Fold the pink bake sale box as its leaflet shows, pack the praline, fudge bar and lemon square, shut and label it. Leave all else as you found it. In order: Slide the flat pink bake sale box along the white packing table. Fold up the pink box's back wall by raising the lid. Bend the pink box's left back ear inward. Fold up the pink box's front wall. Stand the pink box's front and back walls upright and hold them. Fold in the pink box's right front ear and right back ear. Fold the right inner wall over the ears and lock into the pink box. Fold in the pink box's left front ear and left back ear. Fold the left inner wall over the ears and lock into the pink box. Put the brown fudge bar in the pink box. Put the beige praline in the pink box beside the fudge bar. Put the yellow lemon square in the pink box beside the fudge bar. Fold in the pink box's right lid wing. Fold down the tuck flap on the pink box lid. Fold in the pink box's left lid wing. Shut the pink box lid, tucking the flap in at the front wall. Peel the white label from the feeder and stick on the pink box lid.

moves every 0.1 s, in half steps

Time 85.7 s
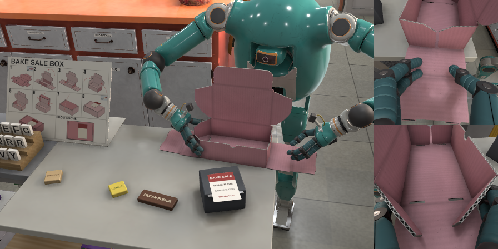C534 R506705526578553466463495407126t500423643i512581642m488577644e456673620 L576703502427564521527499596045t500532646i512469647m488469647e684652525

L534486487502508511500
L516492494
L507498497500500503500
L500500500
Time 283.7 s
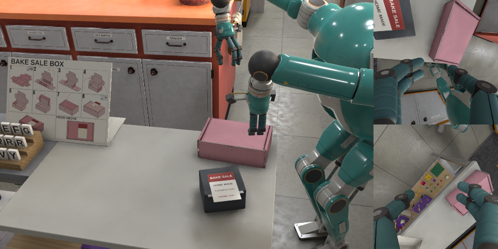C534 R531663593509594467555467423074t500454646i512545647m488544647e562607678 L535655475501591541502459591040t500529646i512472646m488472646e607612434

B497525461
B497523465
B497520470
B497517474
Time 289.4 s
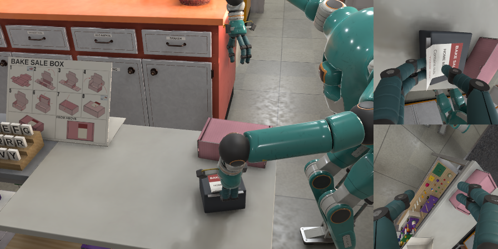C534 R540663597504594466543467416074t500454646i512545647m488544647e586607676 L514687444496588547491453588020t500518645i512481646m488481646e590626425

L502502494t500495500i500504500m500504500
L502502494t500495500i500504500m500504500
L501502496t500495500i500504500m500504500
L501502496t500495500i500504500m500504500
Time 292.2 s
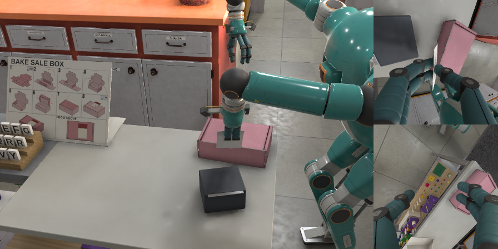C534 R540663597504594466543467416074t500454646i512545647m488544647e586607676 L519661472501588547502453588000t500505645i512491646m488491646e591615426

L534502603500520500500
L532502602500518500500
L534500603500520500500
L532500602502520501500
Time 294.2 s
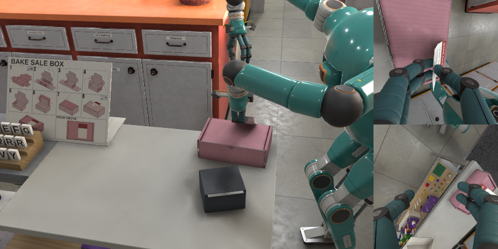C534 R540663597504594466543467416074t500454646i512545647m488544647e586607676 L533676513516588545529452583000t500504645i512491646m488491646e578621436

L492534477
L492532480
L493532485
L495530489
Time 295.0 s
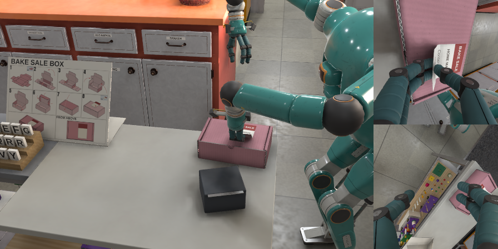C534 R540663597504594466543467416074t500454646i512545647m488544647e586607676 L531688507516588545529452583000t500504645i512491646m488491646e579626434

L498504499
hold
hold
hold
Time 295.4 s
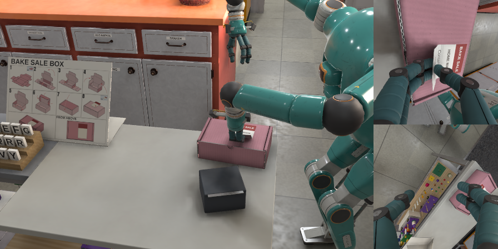C534 R540663597504594466543467416074t500454646i512545647m488544647e586607676 L530688507516588545529453583000t500504645i512491646m488491646e579626434

L500500503496498502500t500497499i500503499m500503499
L503498507490498503500t500499500i500501500m500501500
L503498512481500506500t500502500i500498500m500499500
L507498517474500509500t500503500i500497500m500497500
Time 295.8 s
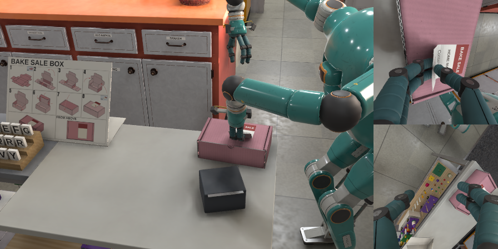C534 R540663597504594466543467416074t500454646i512545647m488544647e586607676 L531688509512593536530462588000t500505645i512490646m488489647e577624435

L507500517465500512500t500504500i500496500m500496500
L506502516458500514500t500511500i500491500m500492500
L506504516454500516500t500514500i500486500m500490500
L505504514454500516500i500486500
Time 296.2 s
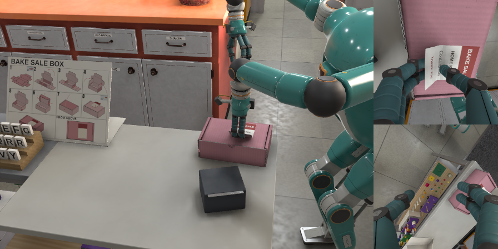C534 R540663597504594466542467416074t500454646i512545647m488544647e586607676 L532688512502600506532494594020t500517645i512480646m488480647e571619444

L503502510456500517500i500488500m500496500
L501500508459500515500m500499500
L501502506470500511500i500500501m500499500e475482549
L502502504481498506500i500506501
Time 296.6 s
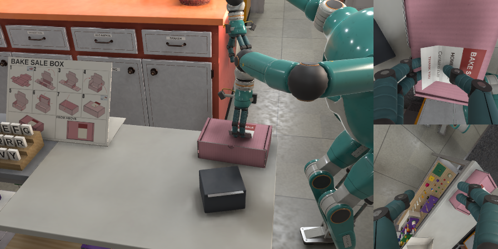C534 R540663597504594466543467416074t500454646i512545647m488544647e586607676 L532689513493598480531521593028t500521645i512473647m488478647e564615456

L502500501490498503500i500507501
L500500500i500506500
hold
hold
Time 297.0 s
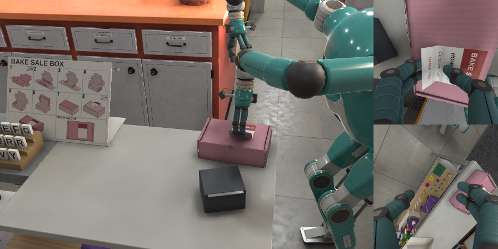C534 R540663597504594466543467416074t500454646i512545647m488544647e586607676 L532689513492597477530524592025t500521645i512479647m488478647e563614458

L500512503498502499500m500501500
L500520503m500502500
L500518500500502500500t500502501
hold
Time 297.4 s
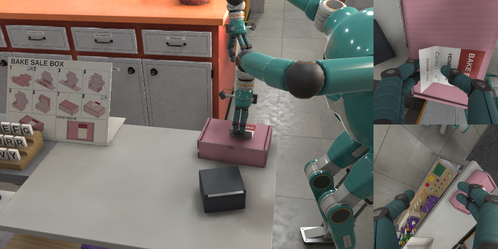C534 R540663597504594466543467416074t500454646i512545647m488544647e586607676 L533690514492597478532524592020t500517643i512479647m488479647e562615459

L499514494t500506503
L499514494498500499500t500507504
Li500497499m500496500
Lt500505502i500493501m500493501
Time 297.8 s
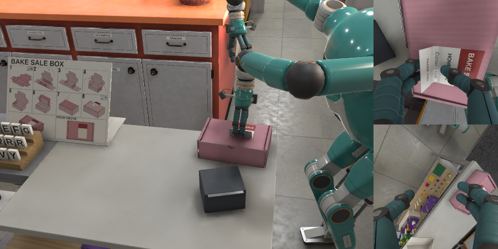C534 R540663597504594466543467416074t500454646i512545647m488544647e586607676 L533690514492597478532524592020t500517643i512479647m488479647e562615458

Lt500505502
Li500493501m500493501
Li500493501m500493501
Li500493501m500493501
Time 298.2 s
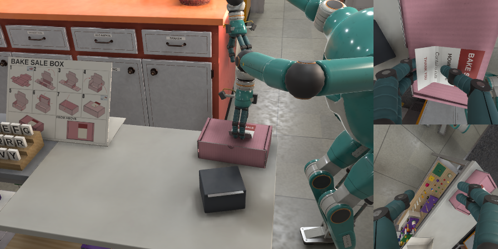C534 R540663597504594466543467416074t500454646i512545647m488544647e586607676 L533690514492597478532523592030t500517643i512470648m488469648e562615458

Lt500503502i500493501m500493501
Li500493501m500493501
Li500493500m500493500
Li500493500m500493500
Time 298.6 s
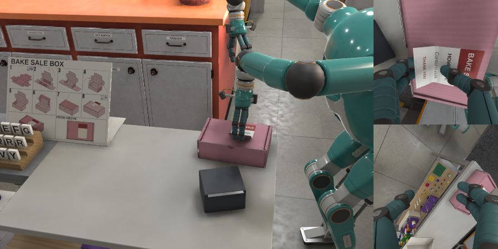C534 R540663597504594466543467416074t500454646i512545647m488544647e586607676 L533690514492597478532523592038t500516643i512461649m488461649e562615458

Li500493500m500493500
Lt500502501i500493500m500493500
Li500493500m500493500
L497512493t500507503i500499498m500499498
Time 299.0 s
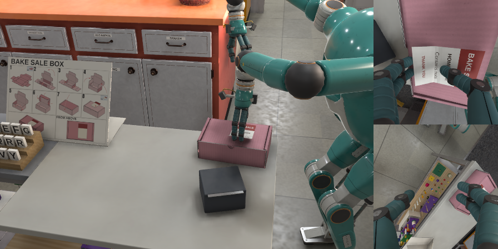C534 R540663597504594466543467416074t500454646i512545647m488544647e586607676 L533690514492597478532524592045t500516643i512454649m488453649e562615458

L498500489i500504498m500505498
L494490481i500506498m500506498
L485492455i500510499m500511499
L477500436t500502500i500512499m500512499
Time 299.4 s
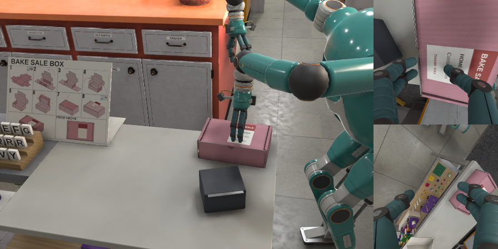C534 R540663597504594466543467416074t500454646i512545647m488544647e586607676 L530688507492597477532524592043t500523646i512462647m488462647e564614455

L482512453i500512500m500512500
L493520483i500512500m500512500
L500516497t500497499i500502500m500502500
Lt500488497i500508498m500508498
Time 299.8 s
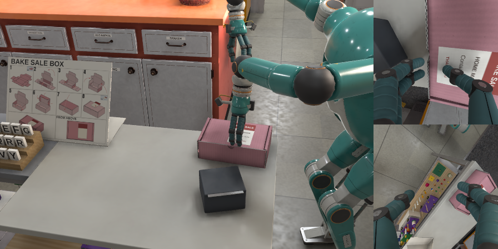C534 R540663597504594466543467416074t500454646i512545647m488544647e586607676 L529690503492597478532524592029t500519644i512472647m488473646e566615451

Lt500480492i500515495m500514495
L500510497t500484494m500514496
Lt500513505i500500502m500500502
Lm500494504
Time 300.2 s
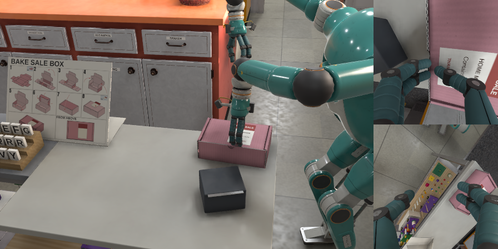C534 R540663597504594466543467416074t500454646i512545647m488544647e586607676 L529691503492597477532524592009t500509641i512483645m488482645e566616451

Lt500517506
Lt500514504
Lt500514504
Lt500516504
L504498505504500498500t500517505
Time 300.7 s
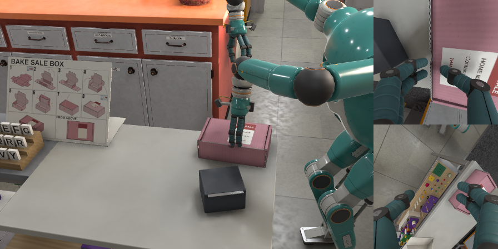C534 R540663597504594466543467416074t500454646i512545647m488544647e586607676 L528690502492597477532525592020t500516643i512479647m488478647e566615451

L509488509508500496500t500518505
L517486514515502493500
L522492521521502491500t500508501
L529502525528502488500t500496499e518506471
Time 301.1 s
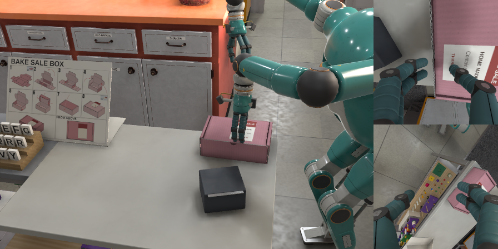C534 R540663597504594466543467416074t500454646i512545647m488544647e586607676 L532688506496599487533513593037t500533648i512479647m488478647e568615448

L532514528533502489500t500491498e521512468
L522520521525500493500t500491498e515516476
L510524510511500495500e504514491
L503518502
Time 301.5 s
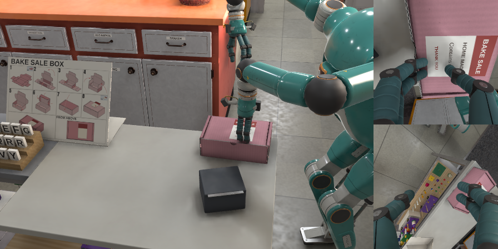C534 R540662597504594466543467416074t500454646i512545647m488544647e586607676 L536691510501600504534496594029t500524645i512478647m488478647e571617444

Lt500499500
L502506501
L502496504
L507494517m500501500
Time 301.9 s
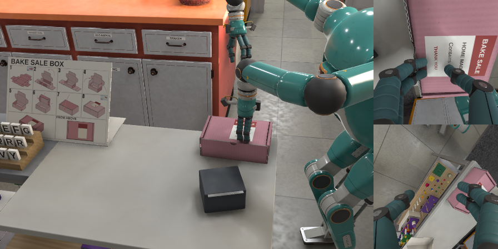C534 R540663597504594466542467416074t500454646i512545647m488544647e586607676 L536690511502600504534496594029t500523645i512478647m488477647e571617444

L512496531
L511506525
L503518512
L500518503
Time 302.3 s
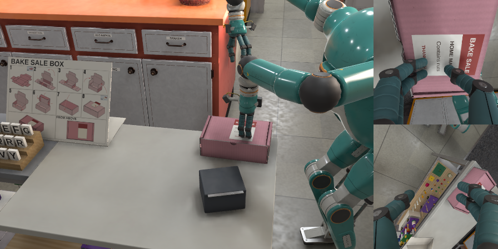C534 R540662597504594466543467416074t500454646i512545647m488544647e586607676 L538690515501600504534496594028t500523645i512478646m488478646e569618447

hold
L500508503
L503496507
L507494517
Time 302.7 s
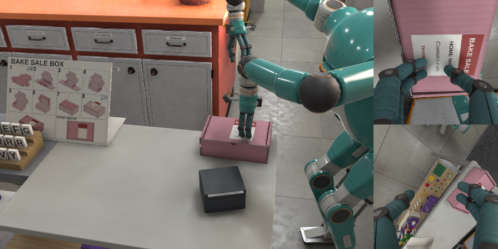C534 R540663597504594466542467416074t500454646i512545647m488544647e586607676 L538690516502600503534496594028t500523645i512478647m488478646e568618447

L511496530
L510508527
L505518511
L502518501
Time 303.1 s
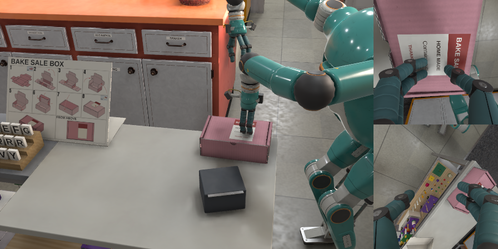C534 R540662597504594466543467416074t500454646i512545647m488544647e586607676 L540690521501600504534496594028t500523645i512478646m488478646e566618450

hold
L497508500
L493496503
L473494510
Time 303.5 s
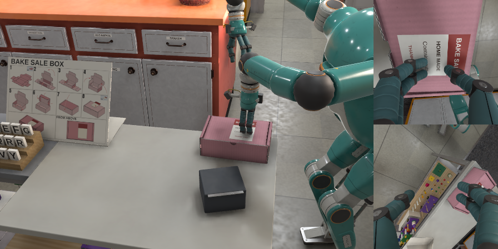C534 R540663597504594466542467416074t500454646i512545647m488544647e586607676 L539690521502600504534496594028t500523645i512478647m488478646e566618451

L451498517e482496532
L459508515e485504524
L483518507e493510510
L496518499
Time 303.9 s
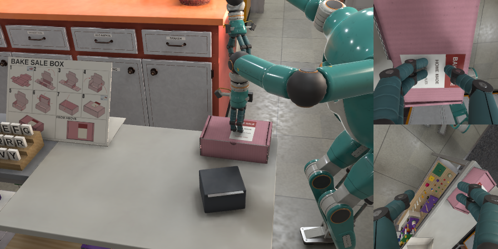C534 R540662597504594466543467416074t500454646i512545647m488544647e586607676 L532690524502600504534496594027t500523645i512479646m488479646e563618455

L498516499
L498508496i500498501m500499501
L497496493
L491494481
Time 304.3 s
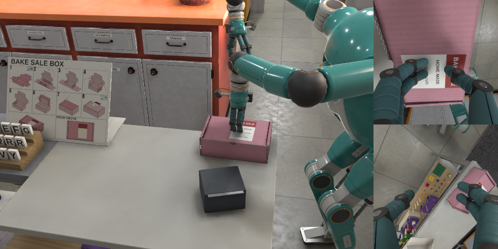C534 R540663597504594466542467416074t500454646i512545647m488544647e586607676 L532690523502600504534496594027t500523645i512479646m488479647e563618455

L488498469
L493510473
L497520488
L500518497
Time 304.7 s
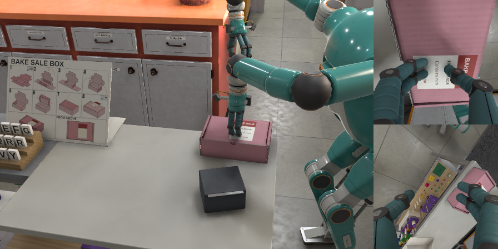C534 R540662597504594466543467416074t500454646i512545647m488544647e586607676 L530691518501600504534496594027t500523645i512479646m488479646e565619452

hold
L500508497
L497496493m500498501
L494494481m500497501
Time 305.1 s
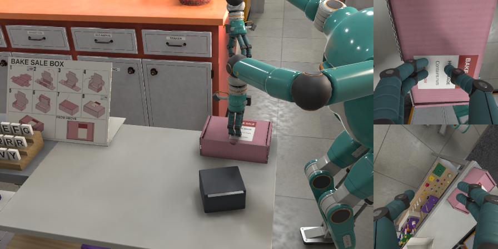C534 R540663597504594466542467416074t500454646i512545647m488544647e586607676 L530690518502600504534496594027t500523645i512479646m488479647e565619451

L489498470m500498500
L491510474m500499500
L497520488m500501500
L498518499i500501500m500501500
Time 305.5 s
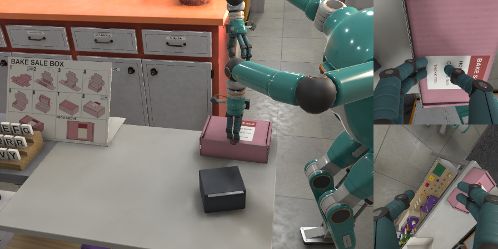C534 R540662597504594466543467416074t500454646i512545647m488544647e586607676 L528691513502600504534496594028t500523645i512478646m488478646e567619449

Li500499500
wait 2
Li500499501
hold
L500516500t500503501i500495501m500496501
L500508500t500513501i500485501m500486501
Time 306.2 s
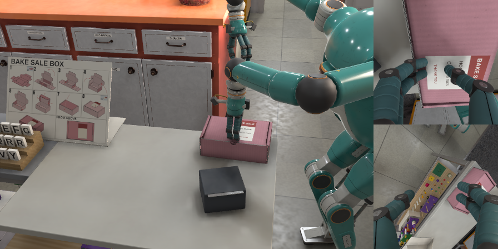C534 R540663597504594466543467416074t500454646i512545647m488544647e586607676 L528691513502600504534496594028t500523645i512478646m488478646e567619449

L500498500t500520500i500478500m500479500
L501474498t500522500i500477500m500478500e505482496
L504446498t500511500i500484499m500483499e509470494
L510424497t500500501i500499500m500496500e513462492
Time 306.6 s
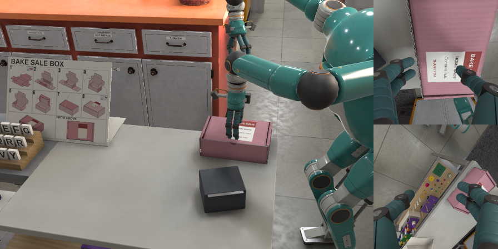C534 R540662597504594466543467416074t500454646i512545647m488544647e586607676 L529683513502600504534496594072t500544645i512455646m488455646e568616448

L515414496t500495500i500505500m500504500e513458492
L515412496i500507501m500507501e517456493
L515416496i500504500m500505500
L512434497m500503500
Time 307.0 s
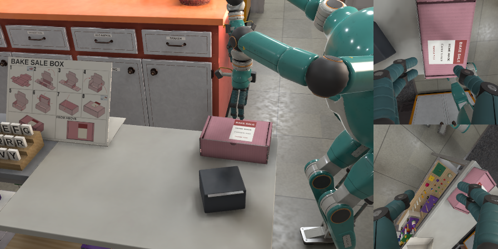C534 R540662597504594466543467416074t500454646i512545647m488544647e586607676 L532665512502600504534496594061t500540645i512461647m488461647e571607447

L510456497
L504478498
hold
L500500500
hold
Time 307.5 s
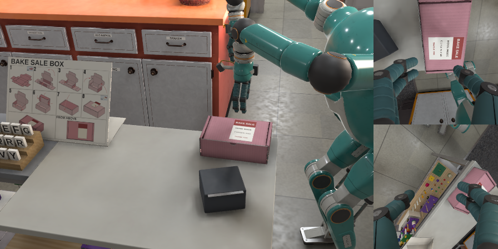C534 R540663597504594466543467416074t500454646i512545647m488544647e586607676 L533660512502600504534496594061t500539645i512462646m488462647e572605446

L500500503t500498500i500502500m500503500
L516510529500498500500t500489500i500511500m500511500
L537522561500494500500t500488500i500512500m500512500
L541536569500494500500t500488500i500512500m500512500
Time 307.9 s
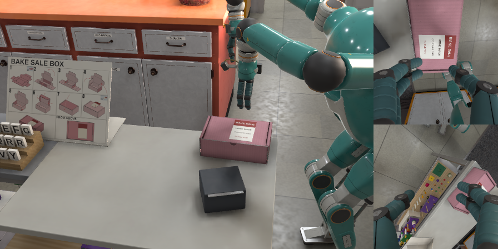C534 R540663597504594466543467416074t500454646i512545647m488544647e586607676 L538663520502600504532496595041t500530646i512471647m488471647e570605449

L531548552502494501500t500497500i500502500m500502500
L517560527t500490497i500508498m500508498e486520512
L507570510t500497500i500504500m500504500e488526506
L500574500t500492498i500506499m500507499e492532501
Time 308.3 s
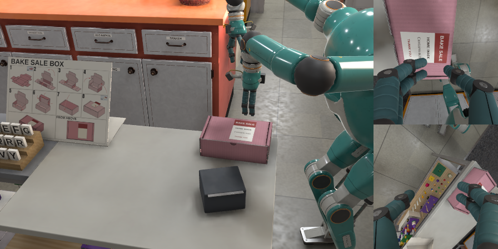C534 R540663597504594466542467416074t500454646i512545647m488544647e586608676 L541677526501600504530495595027t500522644i512478646m488478646e566609453

L498572499t500501501i500499501m500500501
L500564500t500497500i500502500m500502500
L500554500t500503502i500499501m500499501
L500538500t500502501m500499500
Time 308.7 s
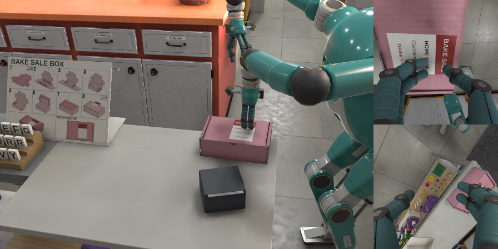C534 R540663597504594466543467416074t500454646i512545647m488544647e586607676 L541690525501600504530495595026t500521645i512478646m488479647e565616453

L500524500
hold
L499510502t500502500
L493502503m500498501
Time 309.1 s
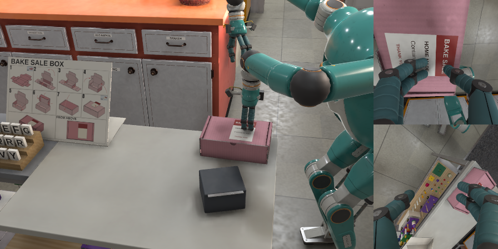C534 R540663597504594466543467416074t500454646i512545647m488544647e586607676 L541690525501600504530496595026t500522645i512478646m488479646e564617453

L486492505
L470492511
L455498515
L462510512m500501500
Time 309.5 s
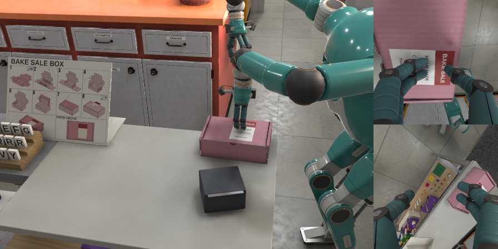C534 R540663597504594466542467416074t500454646i512545647m488544647e586607676 L534690528501600504530495595029t500524645i512477647m488477647e562618457

L484518506
L497516500
Lm500499501
Lt500499501
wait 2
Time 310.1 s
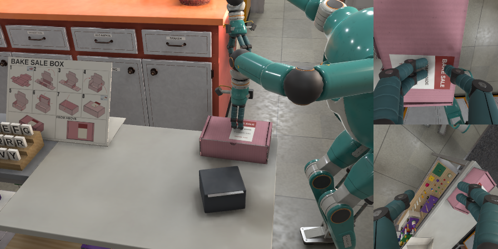C534 R540663597504594466543467416074t500454646i512545647m488544647e586607676 L533690528501600505530495595028t500523646i512478646m488478646e562619458

Lm500499501
Lt500502500i500497501m500496501
L500508500t500512500i500487501m500487501
L500498500t500520499i500479500m500478500
L502474497t500521499i500476500m500476500e505478496
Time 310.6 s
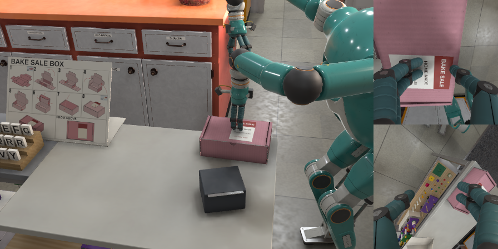C534 R540663597504594466542467416074t500454646i512545647m488544647e586607676 L533689528501600504530495595055t500537645i512465647m488465647e562619458

L505446496t500508499i500483499m500483499
L510424497t500500501i500498500m500499500
L515412496i500505500m500505500
L518412496t500497500m500507500
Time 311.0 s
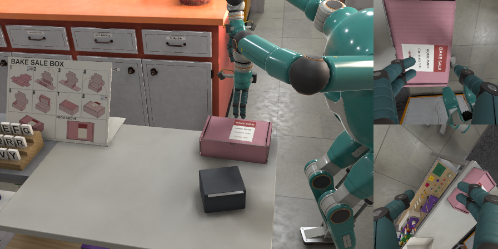C534 R540662597504594466543467416074t500454646i512545647m488544647e586607676 L535673527501600505530495595064t500540646i512459646m488459646e564611456

L516416494i500504500m500504500
L514434495
L510456497
L506478499498500499500
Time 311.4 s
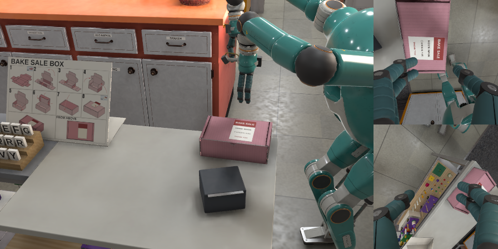C534 R540663597504594466543467416074t500454646i512545647m488544647e586607676 L538661527501600505530495595060t500539645i512461646m488461646e567604455

L500492500
hold
hold
hold
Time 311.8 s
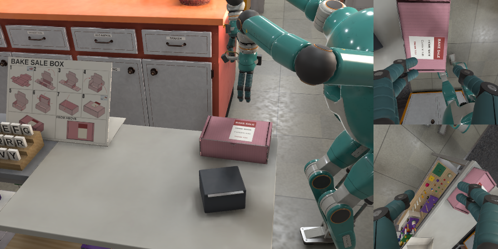C534 R540663597504594466543467416074t500454646i512545647m488544647e586607676 L538659527501600504530496595060t500539645i512461646m488462646e567604456

hold
hold
hold
hold
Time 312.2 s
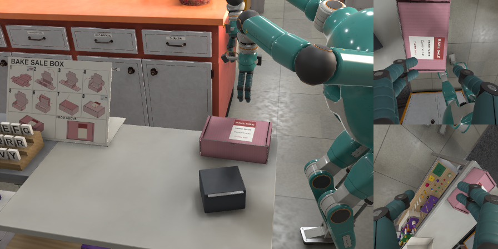C534 R540663597504594466543467416074t500454646i512545647m488544647e586607676 L538660527501600504530496595060t500539645i512461646m488462646e567604456

hold
hold
hold
hold
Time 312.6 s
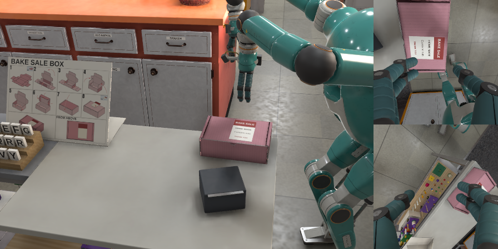C534 R540663597504594466543467416074t500454646i512545647m488544647e586607676 L538660527501600504530496595060t500539645i512461646m488462646e567604456

done
